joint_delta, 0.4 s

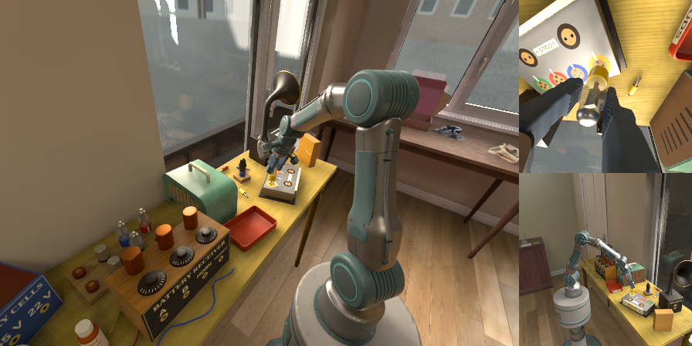R joints 54 16 112 11 33 -26, 376 -437 1095, 27 -21 -94, 59 81 -1, 35. Torso joints 224. Base. Camera 227 395 1645, 19 -81 -56, -95 -29 9

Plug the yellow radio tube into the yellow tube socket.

R506511500517494475466 B500500500
